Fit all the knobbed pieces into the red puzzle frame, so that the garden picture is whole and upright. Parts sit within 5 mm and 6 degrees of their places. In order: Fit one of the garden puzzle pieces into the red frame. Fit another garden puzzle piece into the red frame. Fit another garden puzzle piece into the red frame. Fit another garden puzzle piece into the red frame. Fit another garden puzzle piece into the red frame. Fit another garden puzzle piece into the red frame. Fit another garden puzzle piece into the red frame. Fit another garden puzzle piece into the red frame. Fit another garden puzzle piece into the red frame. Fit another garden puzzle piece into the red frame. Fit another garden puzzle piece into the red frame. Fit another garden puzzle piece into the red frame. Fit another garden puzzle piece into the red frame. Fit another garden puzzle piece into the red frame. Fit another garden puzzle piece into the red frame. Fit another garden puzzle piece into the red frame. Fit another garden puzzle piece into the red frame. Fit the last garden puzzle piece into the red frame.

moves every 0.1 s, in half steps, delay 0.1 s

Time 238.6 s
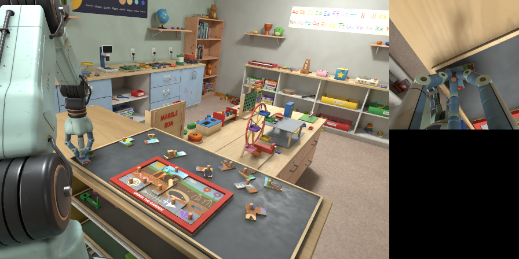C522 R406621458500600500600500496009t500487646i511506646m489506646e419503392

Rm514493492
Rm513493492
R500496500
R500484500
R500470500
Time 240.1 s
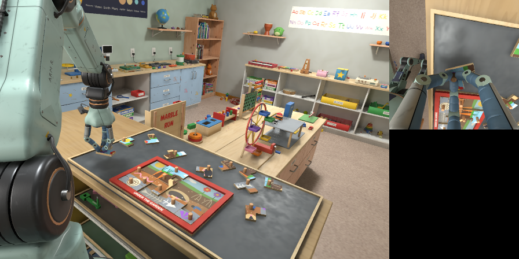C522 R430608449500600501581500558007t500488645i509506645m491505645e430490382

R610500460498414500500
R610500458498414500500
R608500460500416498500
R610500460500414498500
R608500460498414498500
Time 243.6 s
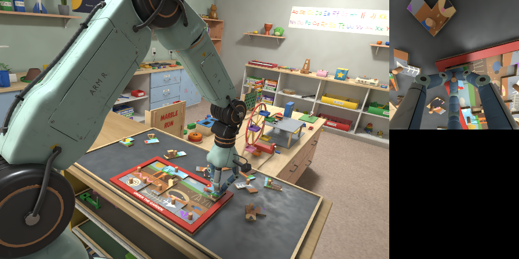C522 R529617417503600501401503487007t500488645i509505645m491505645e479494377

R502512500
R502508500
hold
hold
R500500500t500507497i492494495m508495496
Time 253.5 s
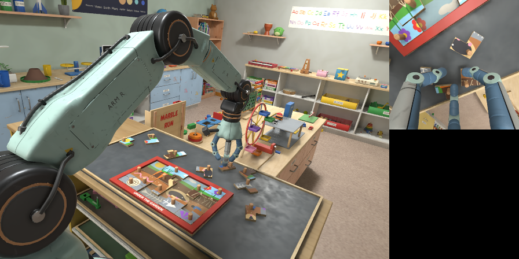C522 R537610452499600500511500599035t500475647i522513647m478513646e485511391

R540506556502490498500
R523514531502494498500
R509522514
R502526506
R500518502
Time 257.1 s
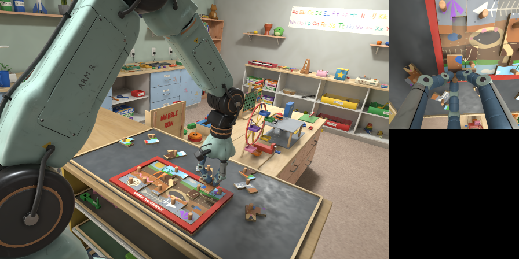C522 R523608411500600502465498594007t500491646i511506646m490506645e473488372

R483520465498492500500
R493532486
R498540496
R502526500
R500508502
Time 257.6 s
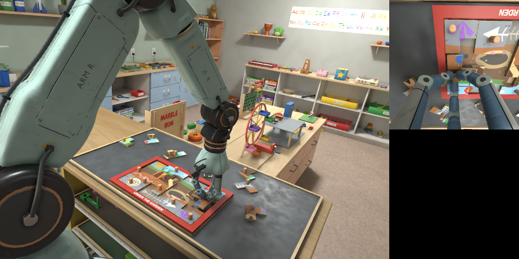C522 R520616404500600501460499592007t500491646i511506646m490506645e473487370

R500500502
R500500500
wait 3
R502500500500502502500
R506502496498504502500t500512493i485492491m514493492
R508502494496504502500
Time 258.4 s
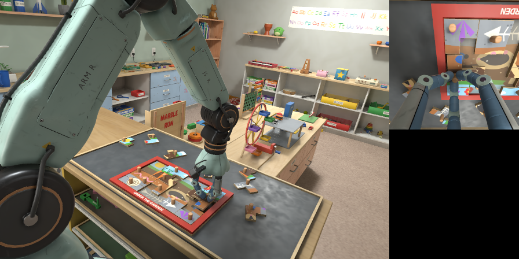C522 R520616405499600501461499592007t500491646i511506646m490506645e474488371

R504504496
R502506500
R500508500
R500510500
R500512500500502500500
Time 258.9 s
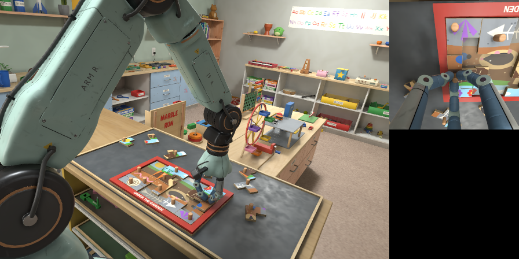C522 R521617404499600499462500593006t500491646i510507646m490506646e476489372

R500512500
hold
R500502500
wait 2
Rt500506497i491495496m508496496
R500500500t500501500i499499500m501500500
Rt500498500i502501500m498501500
Rt500496500i503502500m497502500
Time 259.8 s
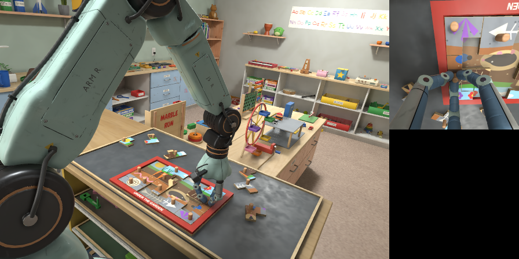C522 R521619404499600499463500593008t500490646i511507646m489507646e476490373

R500500500t500489500i508505500m492505500
R500496500t500485500i512506500m488507500
R500478500t500489500i508504500m491504500
R502462500500498500500
R516462499500488500500m499500501
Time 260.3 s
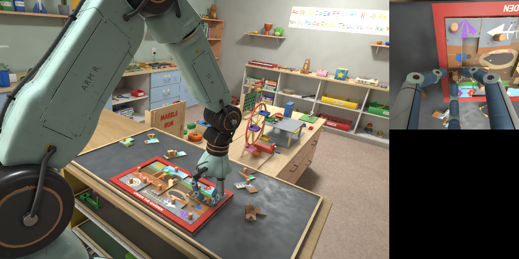C522 R521616404499600499463500593034t500475646i522513646m478513646e476489372

R536472497500474500500
R570484499500450500500
R596494498502428500500
R606500498502420500500
R598502496502426498500
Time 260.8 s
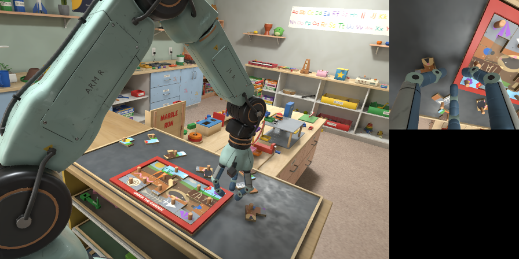C522 R538611404499600500427499568035t500475646i522513646m478512647e481490369

R572506497502446498500
R542512500502468498500
R518522501500486498500
R504526500500496498500
R500518500
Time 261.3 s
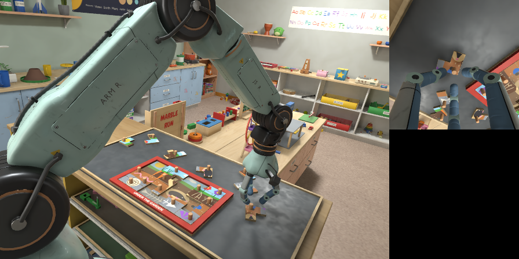C522 R552614403499600500408499538035t500475646i522513646m478512647e493497370

hold
hold
hold
hold
R498512504t500511501i491494501m511494500
R498524506
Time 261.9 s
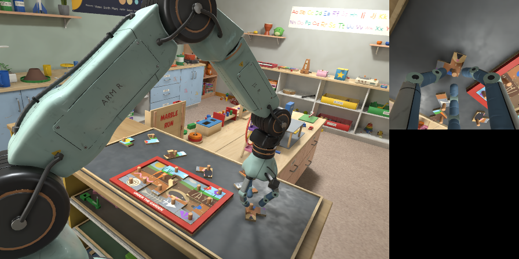C522 R552616403500600501408500538034t500475646i522513646m478512647e493498370

R498524504t500512500i490494500m511494499
R500518500t500503499i495497498m505497498
R500510500t500507496i490495495m509495495
R500504500t500511495i486492492m514492492
Rt500513494i484491491m516491491
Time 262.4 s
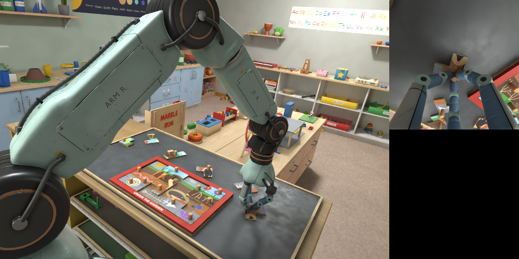C522 R552621404500600500408500538008t500488645i511506646m490506645e495501372

hold
hold
R500496500
R500484500
R500470500
R500456498
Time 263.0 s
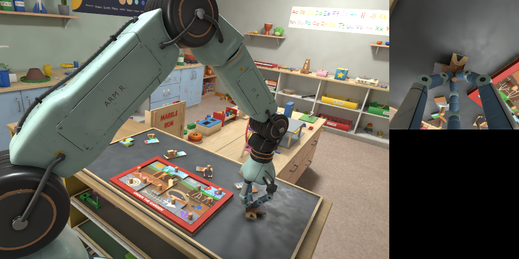C522 R551618404500600500408500538007t500489646i511506646m491505645e494500372

R498450498500502500500
R492458500500512500500
R482470501500526500500
R466486501500548500500
R452494500500568500500
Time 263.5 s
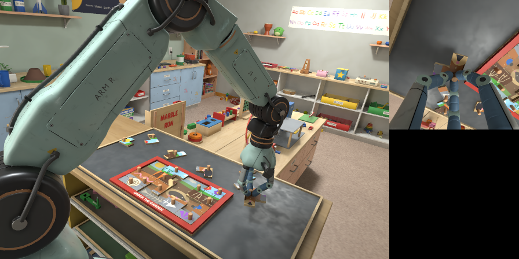C522 R549608404500600501414500551007t500489646i511506646m491505645e489494369

R444498500500578502500
R442500502500582502500
R440500502500584502500
R440500502500584502500
R440500500500586502500
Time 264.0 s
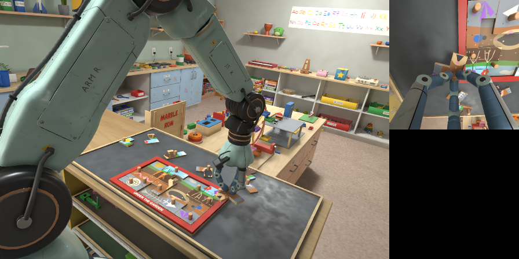C522 R533608404500600501472499596007t500489646i511506646m491505645e479488368

R440500500500586500500
R440498500498586502500
R442498502500582502500
R446500502500578502500
R452502500500572502500
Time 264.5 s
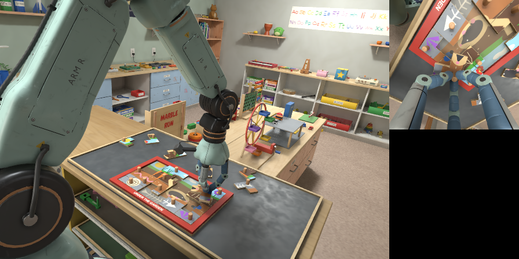C522 R517608404500600501550499587007t500489646i511506646m491505645e469483367

R464510501500552500500
R478518499500530500500
R490532502500514502500
R498540500
R502526500
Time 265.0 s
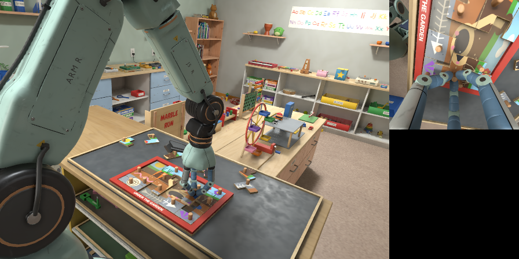C522 R510613404500600500576500564007t500489646i511506646m491505645e466483368

hold
hold
hold
hold
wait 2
R500500498500502498500m515493491
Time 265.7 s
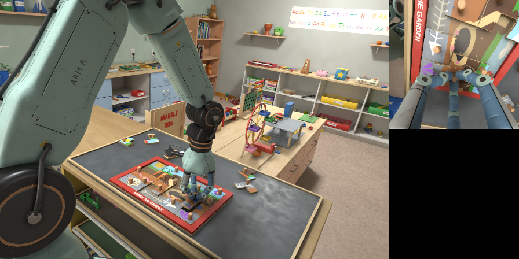C522 R510615404499600501576500565007t500489646i511506646m491505645e468485370

R502502494502504498500
R504504492502506500500
R502506496
R500508500
R500510500
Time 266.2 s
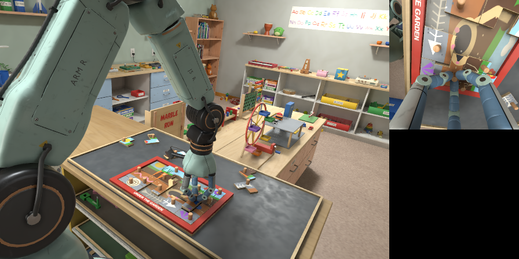C522 R510616403500600502578499562007t500489646i511506646m491505645e468485370

R500510500
R500512500
R500512500
hold
R500502500
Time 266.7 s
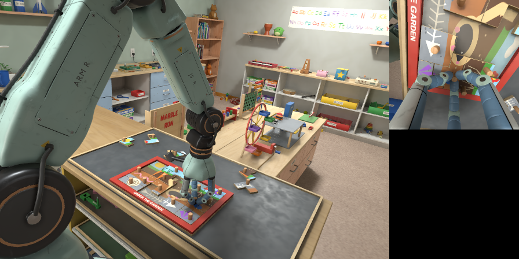C522 R510619403500600502578499562006t500489646i511506646m491505645e470486371

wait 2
Rt500506497i490495495m509495495
R500500500t500501499i498499499m502499499
Rt500498500i501501500m499501500
Rt500496500i503502500m497502500
Rt500492500i507504500m492505500
R500496500t500487500i512507500m487507500
R500478498t500490501i509505501m490506501
R502464500i505503501
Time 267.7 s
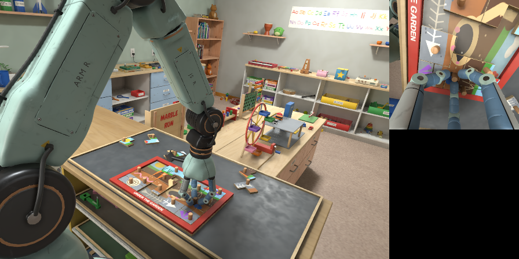C522 R510619403500600501578499562023t500480646i517510646m484509646e469486371

R510464510500496498500m498501501
R523474525500488500500
R548484550500476500500
R567492571500466500500
R575498579498462500500
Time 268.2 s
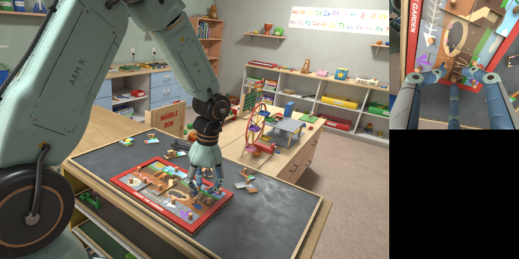C522 R516611409500600502572499570035t500474647i522513647m478513647e469485370

R579500583500460500500
R581500585500458498500
R583500585500456498500
R579500583502458498500
R579500583502460498500
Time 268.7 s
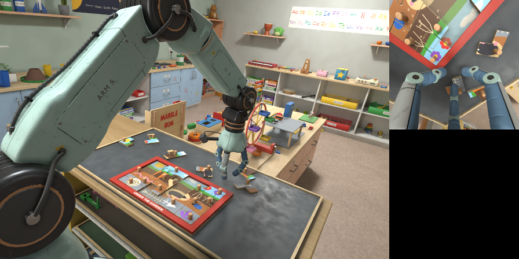C522 R537610431500600500540500592035t500474647i522513647m478513647e484501382

R575500579502462498500
R569502573502466498500
R550506552500476498500
R529512531500484498500
R511520514
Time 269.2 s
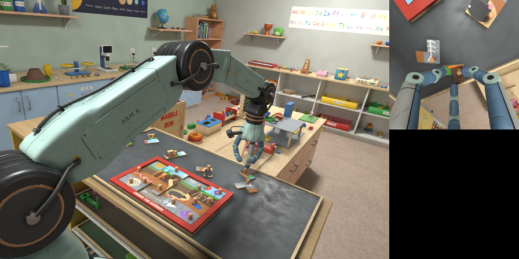C522 R556611451500600500508500600035t500474647i522513647m478513647e497525391

R504526504502498500500
R500518500
hold
R500500500
hold
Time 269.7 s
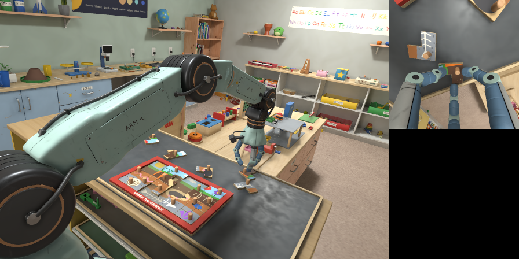C522 R557615453500600501504499600035t500474647i522513647m478513647e499530392

hold
R494502506t500512500i489494500m511494500
R490506512
R492516510t500513500i489494500m511494500
R498522502t500504498i494497497m506497497
R502522500t500503499i497498499m503498499
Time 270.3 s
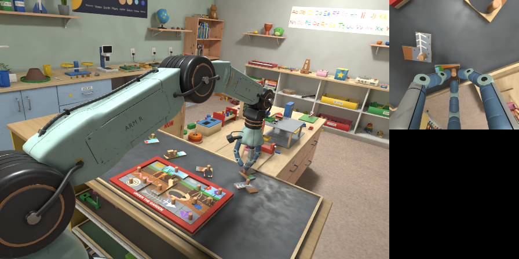C522 R556617454500600501505499600014t500486647i513507647m487508647e499531393

R502516500t500505498i493496497m506496497
R500512500t500507498i493496497m506496497
Ri491495496m508495496
Rt500508496i491495495
Ri490494494m509494495
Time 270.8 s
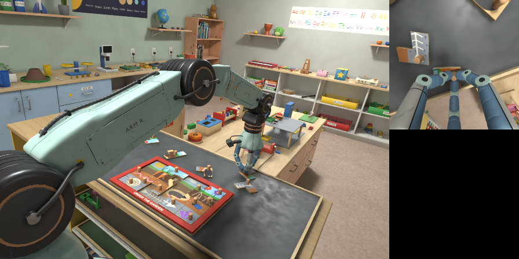C522 R556620454500600501505499600007t500488646i509506646m490506646e499532394

Rt500509496i489493494m510493495
R500502500t500510495i488493493m511493494
R500488500t500511495i487492493m512492493
R500472500t500512494i486491491m513492492
R500456500t500509496i490493494m510493495
R496450498500498500500
R484458497500488500500
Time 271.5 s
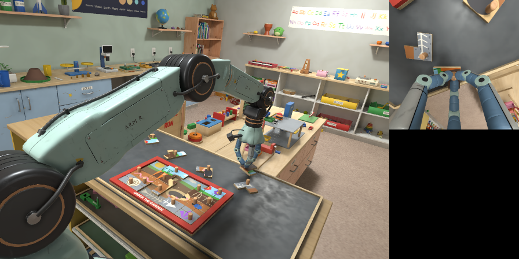C522 R556613454500600501504499600007t500488646i509506646m490506646e498530393

R464470495500474500500m510494494
R430484491500454500500t500508496i491494495m509495495
R402494486500434500500i492494495m508495495
R385498484500422500500
R381498484498420500500t500509496i491493495m509494495
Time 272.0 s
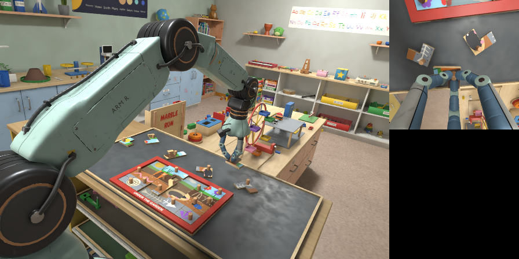C522 R539608452500600502464499593007t500488647i509506646m490506646e488514391

R379500483498418500500t500509495i490493493m510494494
R379500481498418500500t500510495i489492493m510493494
R383500482498420500500
R381500484498418502500t500511495i488492493m511493493
R381500484498418502500t500511494i488492492m512492492
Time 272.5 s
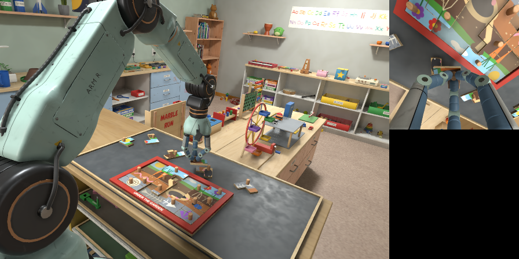C522 R505608447501600501409500541007t500488646i509505646m490506646e467497387

R381500484500418500500
R389500484500424500500m511493493
R400502486498432502500t500512494i487491492m512492493
R430508491498452502500t500513494i486490491m514491492
R460518495500472502500t500513493i486490490m514491491
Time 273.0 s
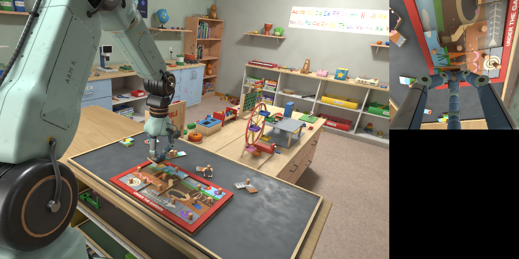C522 R476608442501600501404501472007t500488646i509505646m490505646e450489382

R480534497500486502500t500511494i488491492m512492493
R494542500t500509496i491493494m508494495
R500528502500500500500t500508496
Ri492493495
hold
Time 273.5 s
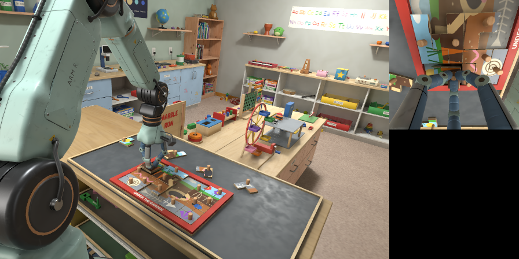C522 R472616442500600501407500463007t500488647i509505646m490505646e449491385

Rm508495496
hold
hold
hold
R502500496502498500500
R504498492504496500500
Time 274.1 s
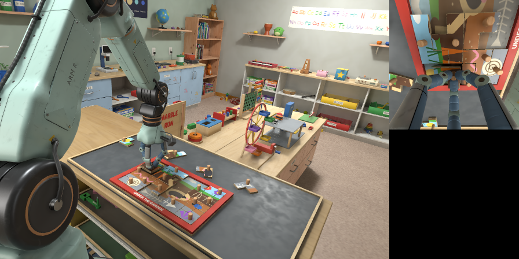C522 R472615442500600501407501463007t500488647i510505646m490505646e449491384

R504496490504494498500i493494495m507495496
R502498494504496498500
hold
R500504500i492494495
R500508500i492493495m508494495
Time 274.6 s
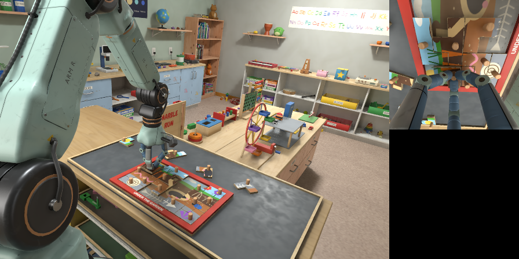C522 R473615440501600504408503460007t500488647i510505646m490505646e449489383

R498512500
R498512500
R498510498500502500500t500509495
hold
Rt500510495i491493494
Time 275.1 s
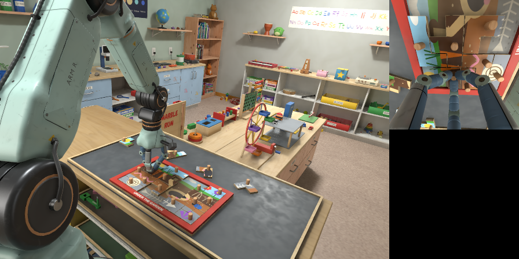C522 R473618440501600505408503461007t500488646i510505646m490505646e449491384

Ri490493494m509494495
R500502500
hold
Rt500509496i491493495m508494495
Rt500504498i496497498m504497498
R500500500t500499500i501500500m499500500
Rt500497500i502501500m498501500
R500500500t500496500i504502500m496502500
Rt500488500i511507500m488507500
R500498500i511507500
R500486500t500493500i508505500m492505500
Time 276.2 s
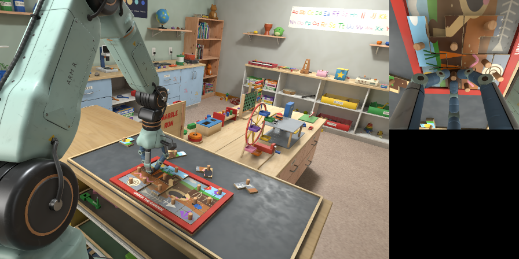C522 R472618440501600504408503461023t500479647i516509646m484509646e449491384

R500470500
R494466510500504500500
R485472523500510500500
R470484551498520500500
R453492576498532502500
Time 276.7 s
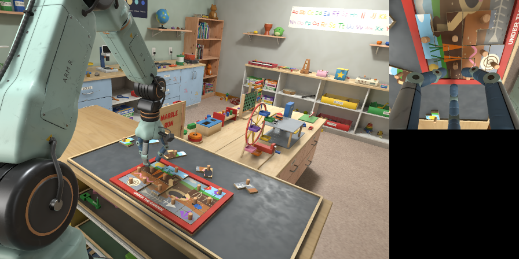C522 R470611443501600504406502466035t500475647i522512646m478512646e447488381

R443498592498540502500
R438500598498542500500
R438500600500542500500
R436500600500542502500
R436500604500544502500
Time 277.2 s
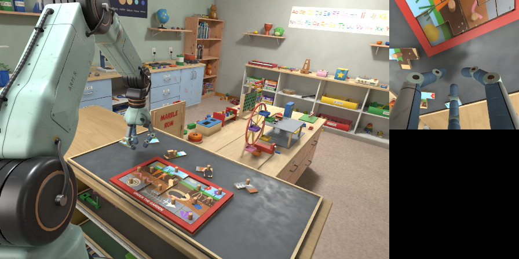C522 R454610469502600501400501504035t500475647i522512646m478512646e442500394

R438500600502542502500
R438500596502542502500
R445500590502540502500
R459504569502528502500
R474510543502518502500
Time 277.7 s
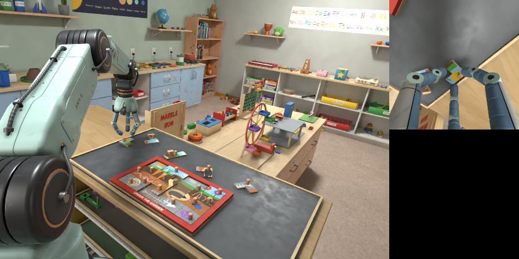C522 R437610494501600500409501541035t500475647i522512646m478512646e438523409

R487520524502510502500
R496526510
R500520502
hold
R500502500
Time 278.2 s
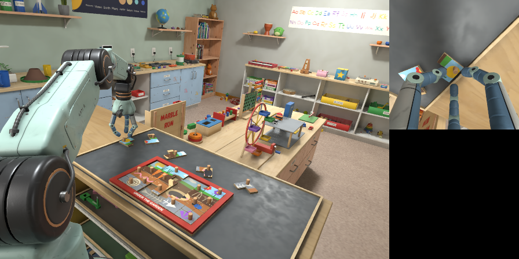C522 R435615499500600500411500546035t500475647i522512646m478512646e437534414

hold
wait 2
R496504496t500509500i494497501m507496501
R494508494t500512500i491495501m510494501
R494516496t500513500i490495500m510494500
R498522500t500503499i497498499m504498498
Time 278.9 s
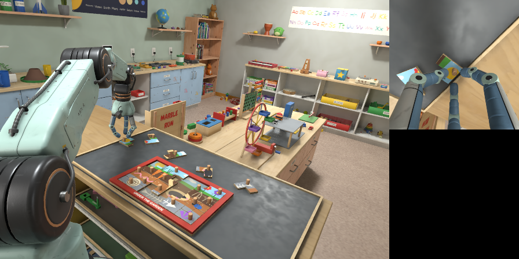C522 R434616498500600501411499546024t500481647i518510647m482510647e436533413

R500522500t500507497i491495496m509495495
R500518500t500502499i497498499m503498499
Rt500507498i492495497m508495497
R500504500t500507498i493496497m508496497
Rt500508496i492495495m509495495
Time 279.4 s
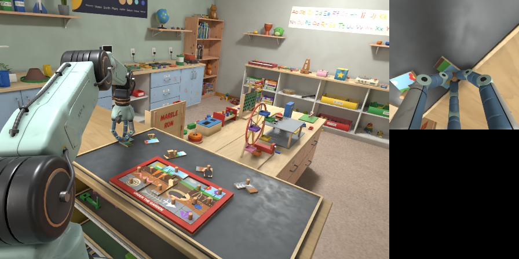C522 R434620498500600501411500546009t500488646i511506646m489506646e436535414

Rt500508496i491495495m510494495
Rt500508496i490494494m511494494
R498498502t500509496i489494494m512493493
R498486500t500510495i488493493m513492492
R500470500t500511494i487492492m514492491
R502454500
R502450498500502500500
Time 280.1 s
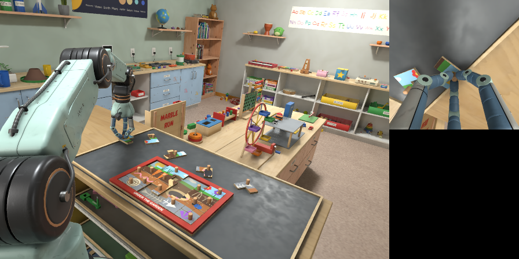C522 R434616498500600501411499546007t500490646i511506645m490506645e436533413

R512458488500512500500
R527474471500528500500
R550484448500554500500
R569492426498578500500
R579498415498590500500
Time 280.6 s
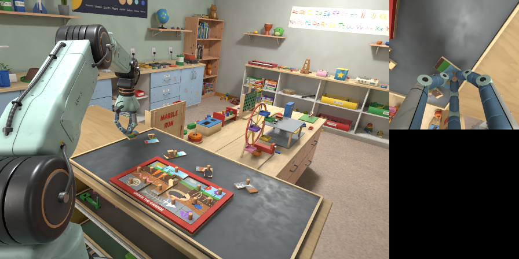C522 R442608490500600501429499570007t500490646i511506645m491506645e438520408

R583500411500594500500
R585500411500594500500
R583500411498594500500
R577500417498588500500
R571502427498580500500
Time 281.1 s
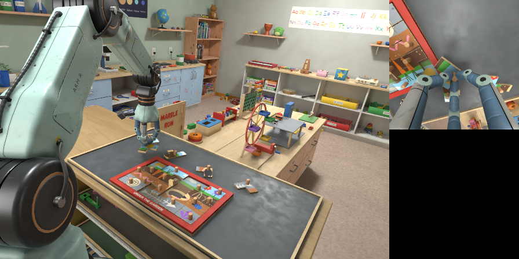C522 R465608466500600501511499599007t500490646i511506645m491506645e446501395

R550508448498556500500t500511494i486493492m514491491
R531518467498534500500
R513532486500516500500
R504540496
R500528500
